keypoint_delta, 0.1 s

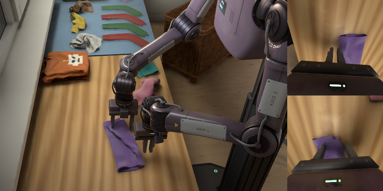R -64 939 916, -8 100 -1, 99 8 14, 63. L 39 904 762, -7 100 -1, -99 -7 -14, 12. Base. Camera 1717, 2 65 76, 100 -3 0

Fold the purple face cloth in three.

R500503500502500501502499501 L501512502500499500500499500 B500500500
